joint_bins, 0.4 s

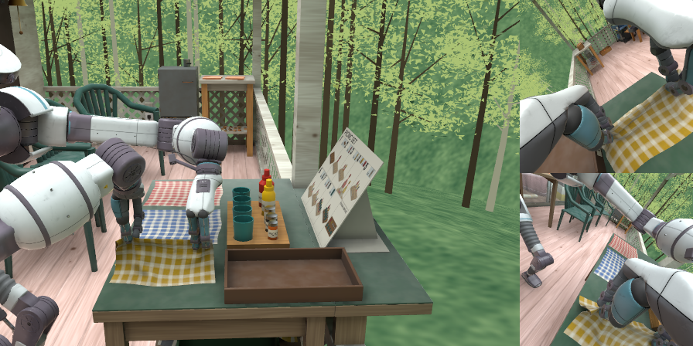R joints 108 46 -63 111 109 -80 -42, 620 -70 108, -1 0 -100, -28 96 0, 0, tips 22 44 153, 34 57 153, 6 56 153. L joints 116 33 -75 92 92 -65 -17, 790 -26 86, 0 0 -100, -28 96 0, 0, tips 21 -46 154, 32 -62 155, 6 -59 154. Torso joints 288. Base. Camera 1215 -1056 633, -24 92 -31, 97 26 1

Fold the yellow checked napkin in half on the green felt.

135 124 128 128 131 126 134 0 128 128 128 128 128 128 128 128 128 134 131 133 129 134 120 128 0 128 128 128 128 128 128 128 128 128 129 128 128 128
